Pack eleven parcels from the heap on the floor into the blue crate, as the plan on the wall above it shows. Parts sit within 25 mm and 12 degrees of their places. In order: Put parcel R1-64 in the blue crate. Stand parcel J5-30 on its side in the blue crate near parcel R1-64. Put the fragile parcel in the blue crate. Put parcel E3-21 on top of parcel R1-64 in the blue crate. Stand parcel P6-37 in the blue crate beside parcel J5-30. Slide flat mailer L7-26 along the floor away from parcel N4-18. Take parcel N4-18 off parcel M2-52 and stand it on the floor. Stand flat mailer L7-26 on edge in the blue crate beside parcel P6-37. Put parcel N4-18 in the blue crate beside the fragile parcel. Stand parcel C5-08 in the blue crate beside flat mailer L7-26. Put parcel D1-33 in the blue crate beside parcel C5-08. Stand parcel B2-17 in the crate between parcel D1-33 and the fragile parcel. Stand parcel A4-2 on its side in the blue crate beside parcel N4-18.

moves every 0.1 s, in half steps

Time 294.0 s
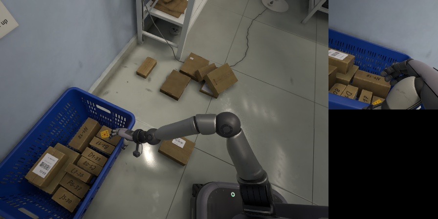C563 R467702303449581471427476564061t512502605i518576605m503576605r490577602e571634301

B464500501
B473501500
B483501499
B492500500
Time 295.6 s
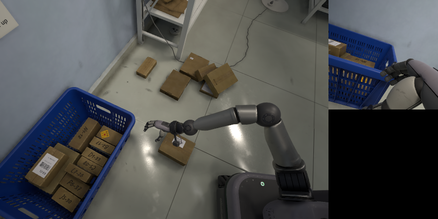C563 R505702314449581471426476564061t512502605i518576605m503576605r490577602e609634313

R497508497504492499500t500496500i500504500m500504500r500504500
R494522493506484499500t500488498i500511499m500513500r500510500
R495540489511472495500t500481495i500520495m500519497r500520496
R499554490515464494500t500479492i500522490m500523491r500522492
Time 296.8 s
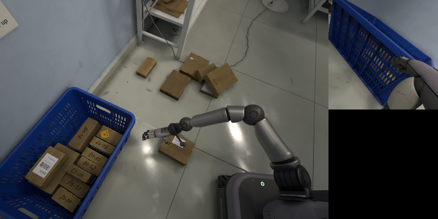C563 R512726311473592471404473506081t512469589i517610590m503611591r490611588e612657323

R550550508520452497500
R552548510520452497500
R557544512518452499500
R560540516516452500500
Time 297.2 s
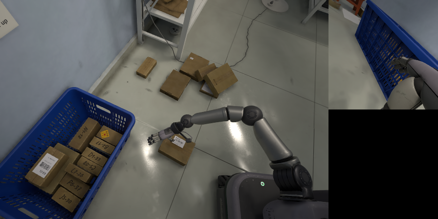C563 R521735313482595475406476477081t512468589i517610590m503611591r490611588e615664325

R565538519517452502500
R567536520517450502500
R570534524515450502500
R572532525513450503500
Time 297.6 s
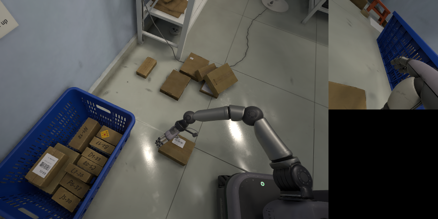C563 R532741316487597480416479449081t512468589i517610590m503611591r490611588e619668327

R575530526513450503500
R579528527513450503500
R580524529511450503500
R578524532509454504500
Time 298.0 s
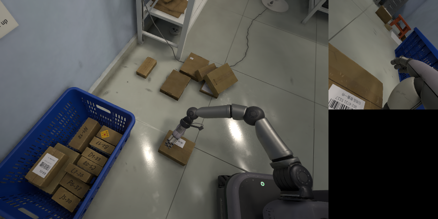C563 R544746321491598484434482427081t512468589i517610590m503611591r490611588e622670328

R567518526507460504500
R553514522507468502500
R534508512504480501500
hold
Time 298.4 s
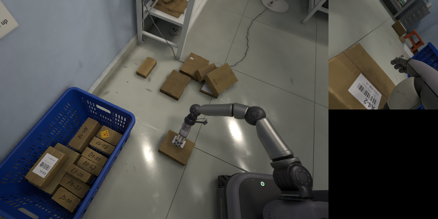C563 R554749325492599486450483415081t512468589i517610590m503611591r490611588e624671329

hold
hold
hold
R500498500t502502503i503498503m500498504r497498503
Rt504508508i504504498r497499502
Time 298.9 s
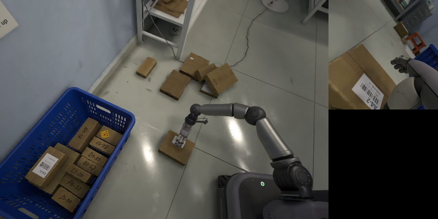C563 R555749325492599486452484414081t513469590i518610590m503610592r489611588e624671329

Rt503510509i504505497r497500501
Rt502510507i502506495m500497503r499502499
Rt499507505i501505496m500497504
Rt498505503i500504497m500498503r500502499
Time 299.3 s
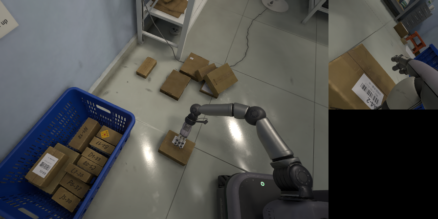C563 R555749325492599486452484414081t516480599i522616586m503607596r486612589e624671329

Rt497504502i500503497m500500501r500502499
R500498500t498502501m500503500
Ri501502497r500502499
Ri501503497m500503499
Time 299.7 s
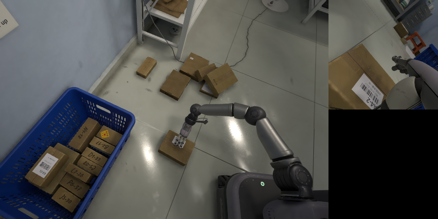C563 R555749325492599486452484414081t513483601i522617586m503609598r486614588e624671329

Rm500503499r500502499
Ri500503497m500503499r499502499
Rr499502499
Rm500503499r500502498
R500510498m500503499r500503497
